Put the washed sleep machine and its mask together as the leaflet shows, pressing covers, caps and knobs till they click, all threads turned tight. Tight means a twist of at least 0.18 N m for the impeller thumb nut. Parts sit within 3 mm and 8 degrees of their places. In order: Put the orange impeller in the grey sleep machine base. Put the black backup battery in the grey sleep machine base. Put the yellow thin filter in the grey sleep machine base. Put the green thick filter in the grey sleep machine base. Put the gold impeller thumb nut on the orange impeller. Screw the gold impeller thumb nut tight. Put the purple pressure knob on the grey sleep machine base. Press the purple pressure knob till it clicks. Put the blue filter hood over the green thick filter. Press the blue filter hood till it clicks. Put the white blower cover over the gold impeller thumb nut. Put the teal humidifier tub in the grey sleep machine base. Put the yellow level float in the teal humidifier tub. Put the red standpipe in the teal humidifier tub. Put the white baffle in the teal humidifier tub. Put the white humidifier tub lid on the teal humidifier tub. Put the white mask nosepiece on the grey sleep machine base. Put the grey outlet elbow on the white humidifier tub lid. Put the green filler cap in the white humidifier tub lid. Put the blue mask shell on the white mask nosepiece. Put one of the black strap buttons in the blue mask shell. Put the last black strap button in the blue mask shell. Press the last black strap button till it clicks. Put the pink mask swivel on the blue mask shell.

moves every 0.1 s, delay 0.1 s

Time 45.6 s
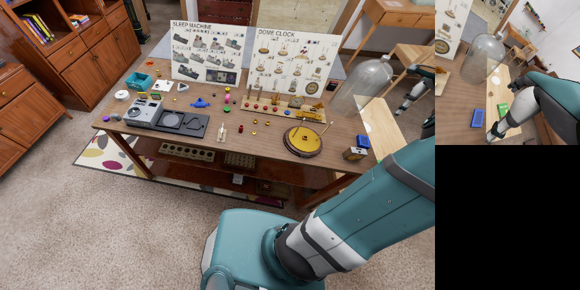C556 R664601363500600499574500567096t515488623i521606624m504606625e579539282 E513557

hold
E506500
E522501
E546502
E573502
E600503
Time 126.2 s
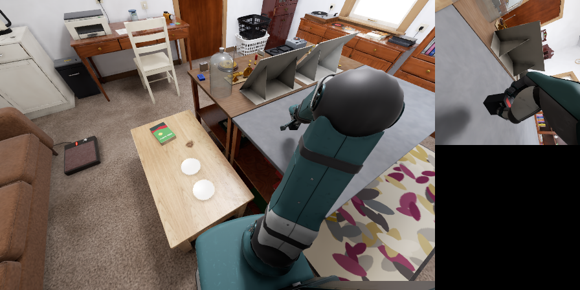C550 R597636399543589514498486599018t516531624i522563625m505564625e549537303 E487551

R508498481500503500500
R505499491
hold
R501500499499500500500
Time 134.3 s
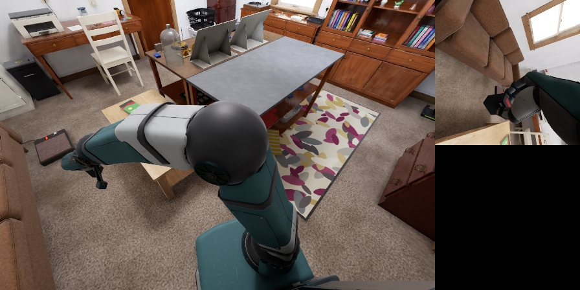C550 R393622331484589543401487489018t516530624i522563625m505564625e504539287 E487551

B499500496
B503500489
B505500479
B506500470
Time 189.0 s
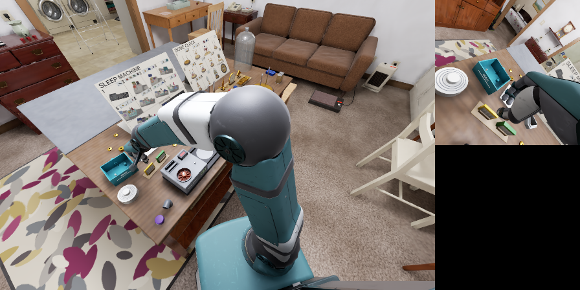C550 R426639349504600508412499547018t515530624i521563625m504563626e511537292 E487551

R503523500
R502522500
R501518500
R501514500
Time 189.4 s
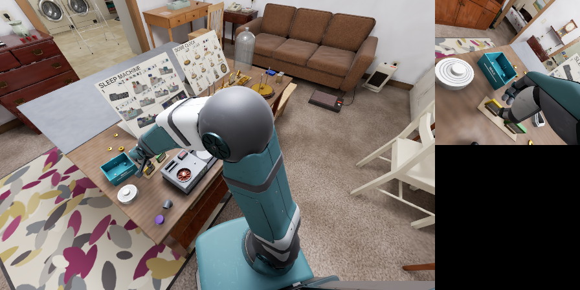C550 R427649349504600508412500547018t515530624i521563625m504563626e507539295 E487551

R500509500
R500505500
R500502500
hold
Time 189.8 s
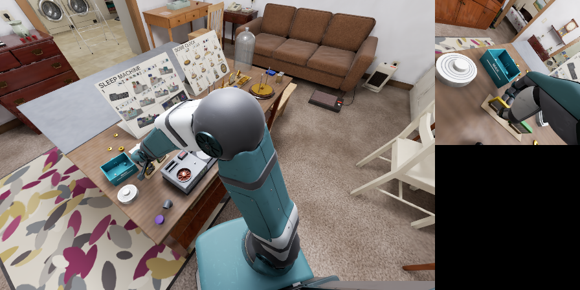C550 R427652349504600508412500547018t515530624i521563625m504563626e505540296 E487551

hold
Rt500505500i500496500m500494499
R500500500
Rt500505500i500496500m500495500
Rt500504500i500496500m500496500
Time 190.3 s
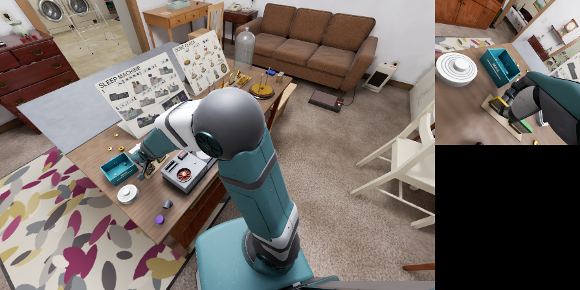C550 R427652349504600508412500547010t515534624i521560625m504558625e505540296 E487551

Rt500504500i500496500m500496500
Rt500504500i500496500m500495500
Rt500499500i500496500m499500500
Rt500501500i500498500m500499500
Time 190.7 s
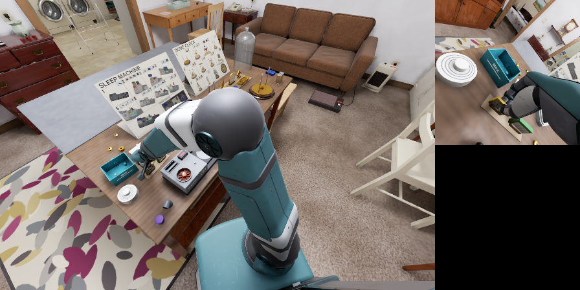C550 R427652349504600509412499547003t515537625i521556625m504555626e505540296 E487551

Rt500506498i500498499m500498499
Rt501511496i500497498m500497498
Rt501513496i500495498m500496498
Rt501511497i500494498
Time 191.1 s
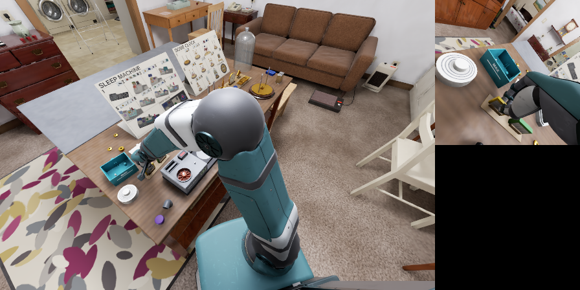C550 R427652349504600508412500547002t515538624i521555625m504555625e505540296 E487551

Rt501510497
Rt501509497
hold
hold
R500497500
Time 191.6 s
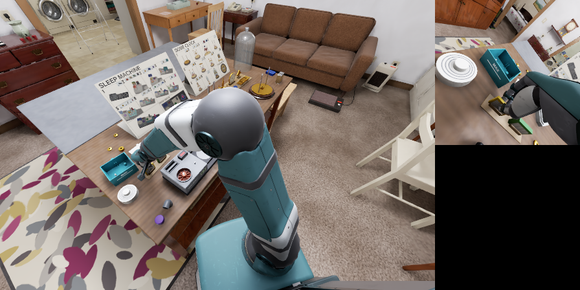C550 R427652349504600508412500547002t515538624i521555625m504555625e505540296 E487551

R500494500
R500488500
R501481500
R502471500
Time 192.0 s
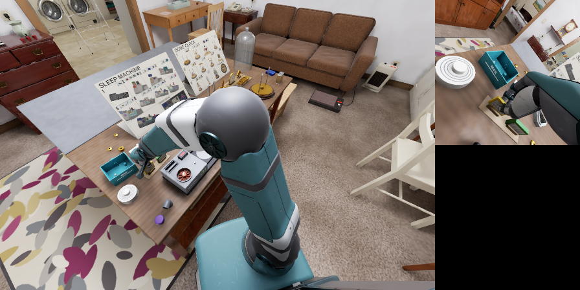C550 R427649348504600508412499547002t515538624i521555625m504555625e506540295 E487551

R504464500
R512464499500501499500
R523469498500503500500
R536480496500505500500
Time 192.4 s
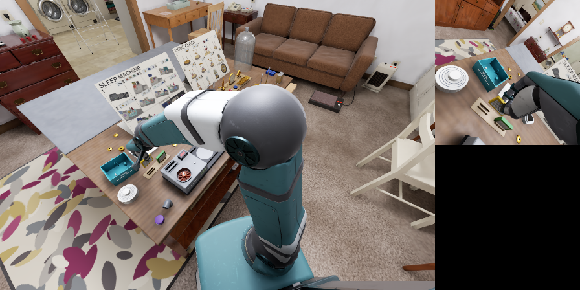C550 R430634348504600509412500548001t515538624i521555625m504555625e514536290 E487551

R546490494500505500500
R546497493500505500500
R542501493499505499500
R530503494499504499500
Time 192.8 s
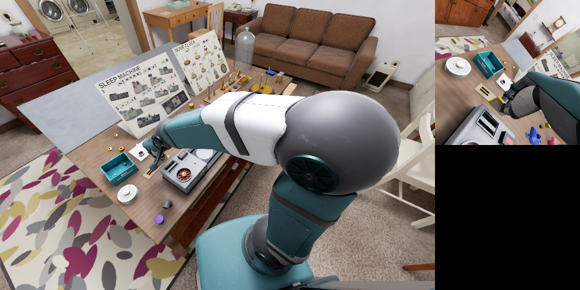C550 R448630345504600509416499555001t515538624i521555625m504555625e528532281 E487551

R519503497
R509502499500501499500
R503501501
hold
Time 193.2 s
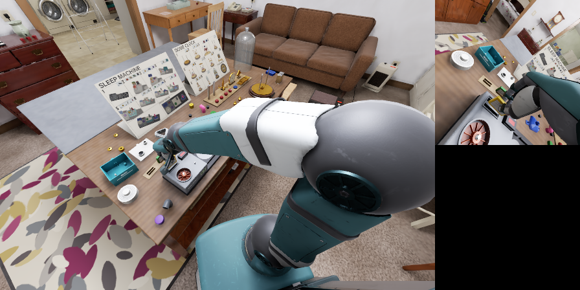C550 R455631343505600508418499557001t515538624i521555625m504555625e534531276 E487551

hold
hold
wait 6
R500502500501499500500
R500505500
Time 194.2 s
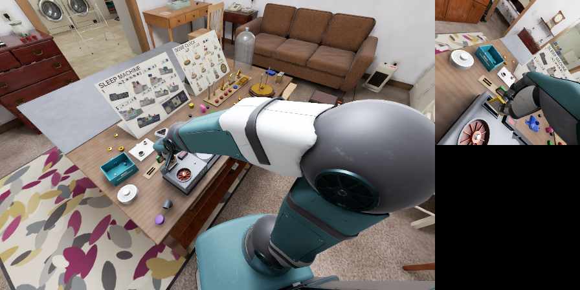C550 R455631344505600508418500557001t515538624i521555625m504555625e534531276 E487551

R500508499501498499500
R500510499502497499500
R500510500
R500508500
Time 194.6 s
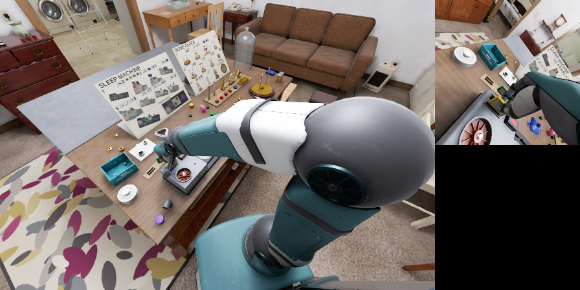C550 R455635344506599511416499554001t515538624i521555625m504555625e533531278 E487551

R500505500
R500503500i499493497
hold
hold
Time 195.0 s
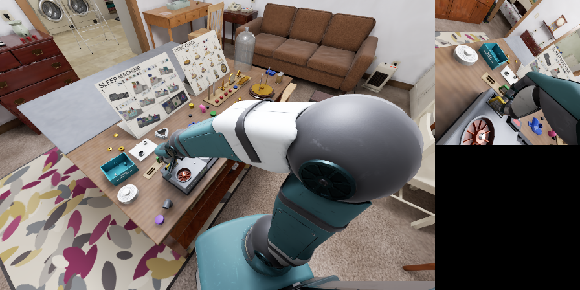C550 R455637344506599511416499554001t515538624i521555625m504555625e531531279 E487551

hold
hold
hold
hold
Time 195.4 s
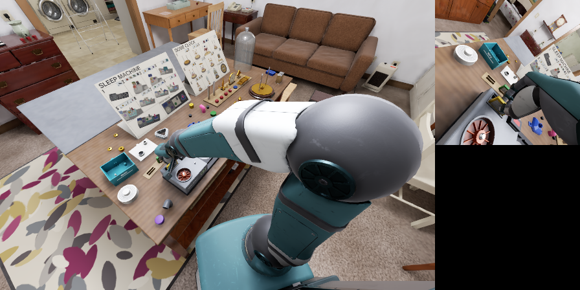C550 R455637344506599511416499554001t515538624i521555625m504555625e531532279 E487551

hold
hold
R500501500
R500503500
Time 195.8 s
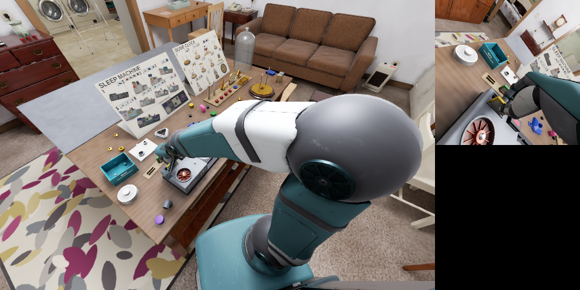C550 R455637344506599511416499554001t515538624i521555625m504555625e531532279 E487551

R500506500
R500509499
R500511499
R501512499
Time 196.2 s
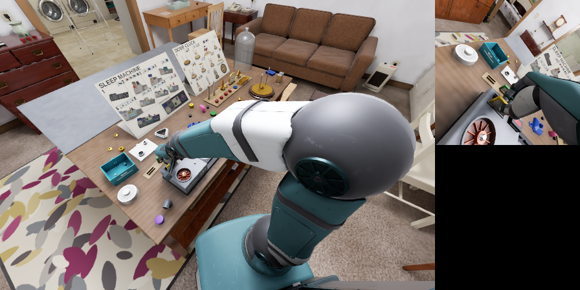C550 R455639344505599511416498554001t515538624i521555625m504554625e530532280 E487551

R501510500
R500506500
hold
hold
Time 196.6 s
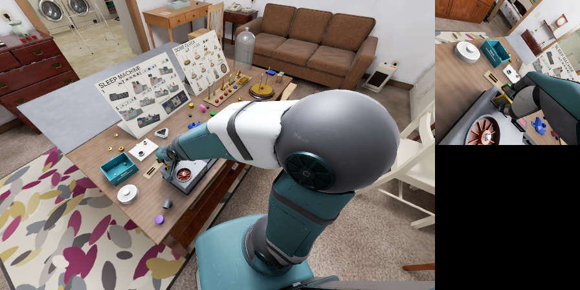C550 R455642344506599511416499554001t515538624i521554625m504554625e529532281 E487551

hold
Rt500507498i500496499
Rt500502499i500499499m500499499
Rt500499500i500501500m500501500
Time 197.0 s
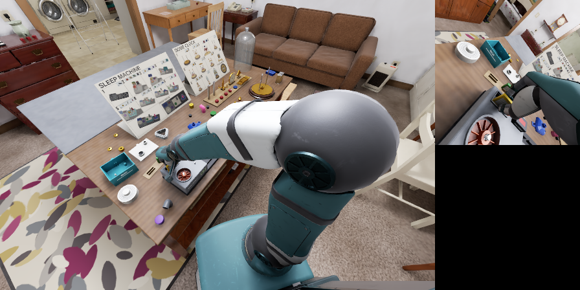C550 R455641344505599511416499554002t515538624i521555625m504554625e529532281 E487551

Rt500497500i500503500m500503500
Rt500495500i500505500m500505500
Rt500495500i500506500m500507500
Rt500497500i500504500m500505500
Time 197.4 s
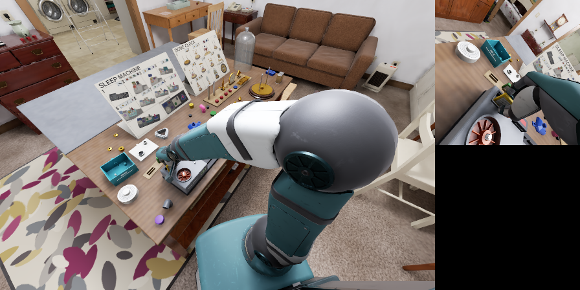C550 R455642344506599511416499554010t515534624i521559625m504558625e528532281 E487551

Ri500502501
hold
R500499500
R500497500
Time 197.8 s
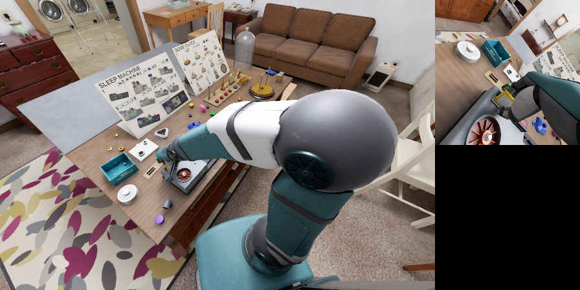C550 R455642344506599511416499554015t515532624i521562626m504562625e528532281 E487551

R500492500
R500487500
R501482500
R501480500
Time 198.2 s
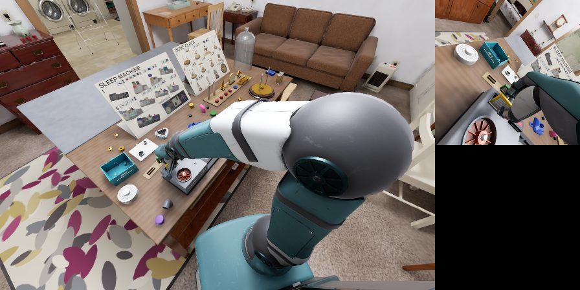C550 R455638344506599511416499554015t515532624i521562626m504562625e530532280 E487551

R500482500
R500486500
R500493500
R500498500
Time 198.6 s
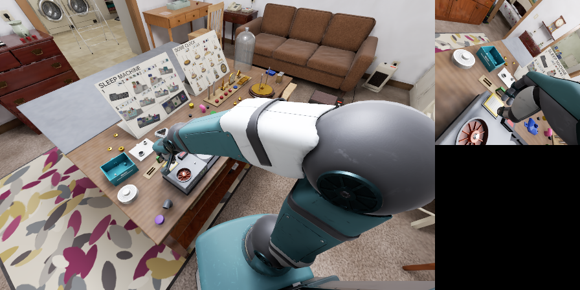C550 R455631344506599511416499554015t515532624i521562626m504562625e534531276 E487551

hold
hold
R497503502497500497500t500496500i500503500m500503500
R494507505494501494500
R490512508489502489500
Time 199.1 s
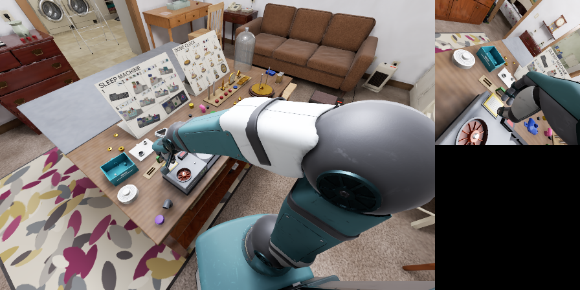C550 R455631344507599509416501554016t515531624i521562626m504563625e533531277 E487551

R488513509485502485500
R486512510483503483500
R487508509484503484500
R491504506488503487500
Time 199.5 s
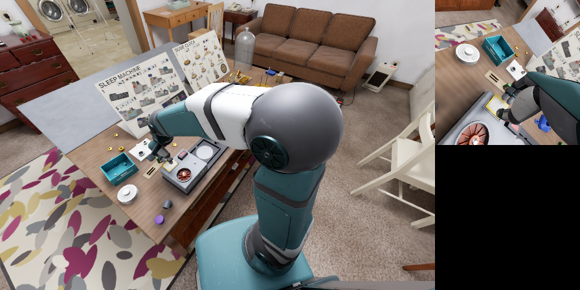C550 R451636347527596488421529554022t515528624i521565626m504565625e519534289 E487551

R495502504492502491500
R497500502496501496500
hold
hold
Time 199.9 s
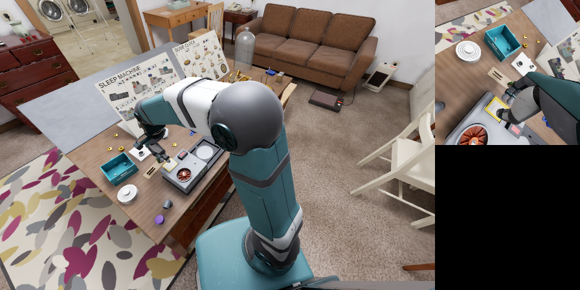C550 R448637348540588475428547551022t515528624i521565626m504565625e511539297 E487551

hold
hold
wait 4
R501502500
R501505500
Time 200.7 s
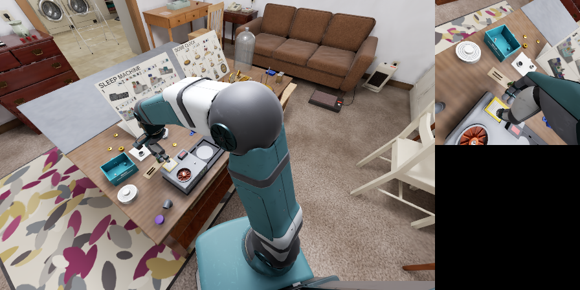C550 R448637348539588475428547551022t515528624i521565626m504565625e511539297 E487551

R501508500
R501509500
R501509500
R502508500
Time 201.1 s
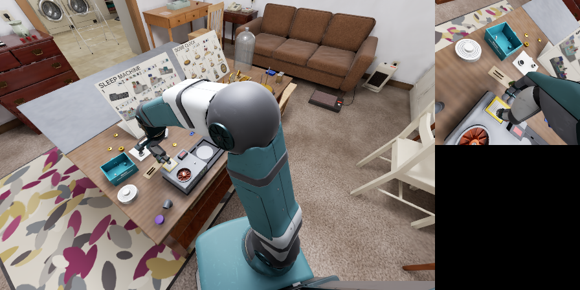C550 R449640348539588475428547551022t515528624i521565626m504565625e510539298 E487551

R502505500
R502503499
R502501498
R502498498501499501500
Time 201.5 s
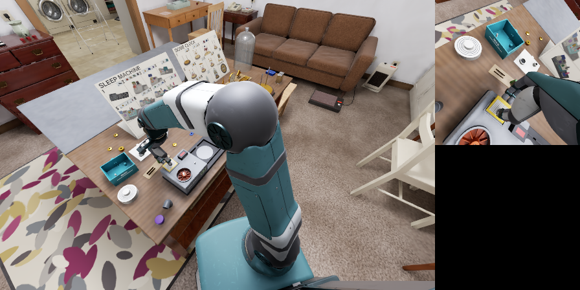C550 R449642348539588475428547551022t515528624i521565626m504565625e510539298 E487551

R503497498
R504497497502500502500m501499500
R505497497503500504500
R505496496505500505500i500499499m501496499
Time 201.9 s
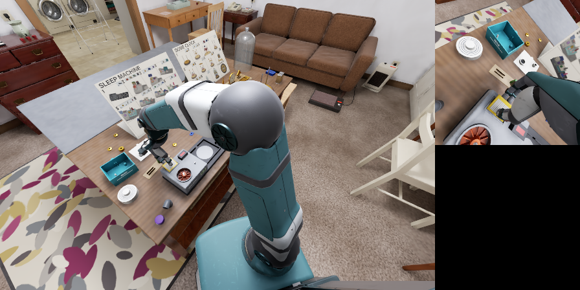C550 R450641347538590477426544551024t515528624i521566626m504568626e512538296 E487551

R506496495505500506500
R506496496506500506500
R506496496506499507500m499500500
R506497496507499507500
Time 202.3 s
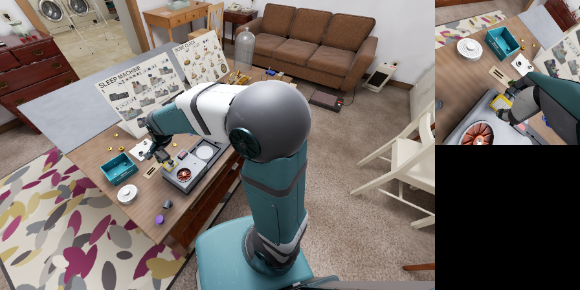C550 R452640346530594484423534554022t515528624i521565625m505565625e517535291 E487551

R506497496508500508500
R506498496508500509500
R506498495509500509500
R506499495509500510500
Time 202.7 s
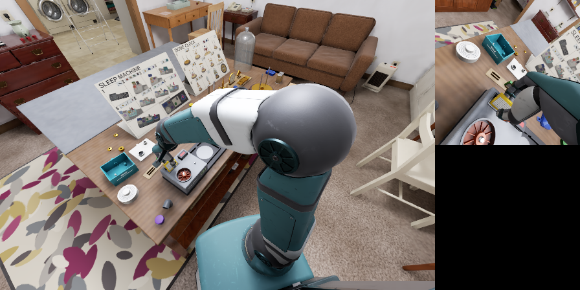C550 R454639345518598495420518557022t515528624i521565625m504565625e524533285 E487551

R505499496508500508500
R504500497506500506500
R502500498503500503500
hold
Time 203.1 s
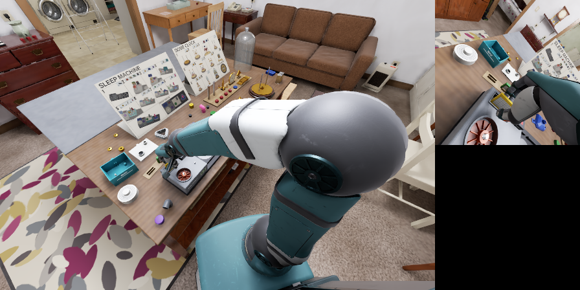C550 R456639343506600507418501557022t515528624i521565625m504565625e530532280 E487551

hold
hold
hold
Rt500505500i500497500m500495500
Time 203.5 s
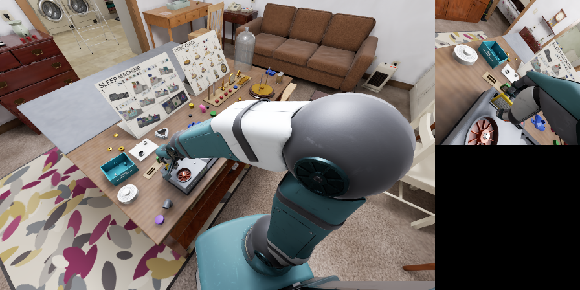C550 R456639343505600507418500557022t515528624i521565625m504565625e530532280 E487551

R500500501
R499500501i500497501m500495500
Rt500504500i500497501m500495500
Rt500504500i500496500m500495500
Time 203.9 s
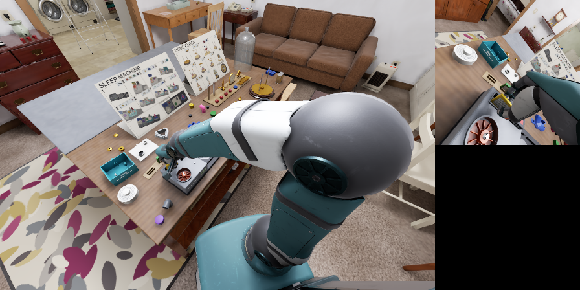C550 R456639344505600507418500557014t515532624i521562625m504560625e530532280 E487551

R500500500t500504500i500493500m500495500
Rt500504500i500494500m500494500
Rt500504500i500494500m500495500
Rt500501499i500498499m501499499
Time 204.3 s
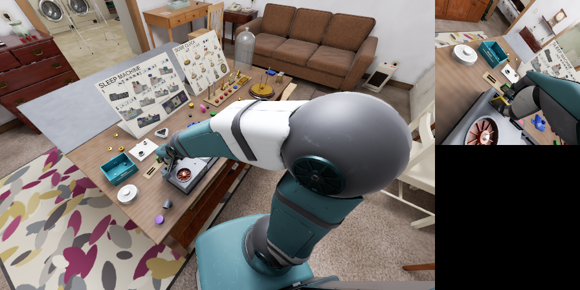C550 R455639344505600507418500557004t515536624i521556626m504555626e530532280 E487551

Rt500506498i500496498m501499498
Rt501510496i499495497m501498498
Rt501511496i499494497m500497498
Rt501510497m500496498
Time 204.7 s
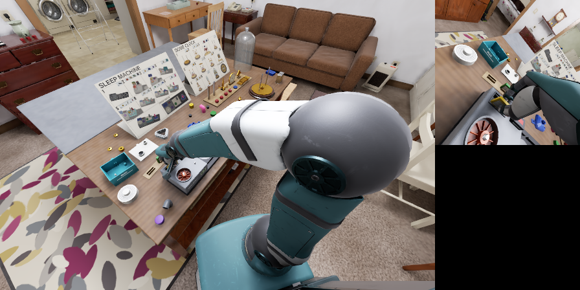C550 R455639344505600507418500557002t515537624i521554625m504554625e530532280 E487551

Ri500494498
hold
hold
hold
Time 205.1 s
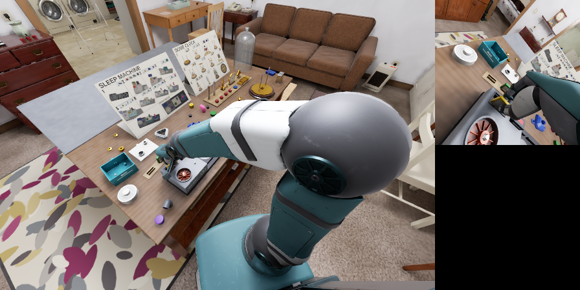C550 R455639344505600507418500557002t515538624i521555625m504554625e530532280 E487551

hold
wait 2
R500499500500500499500
R499499500499499497500
R498500500498498496500
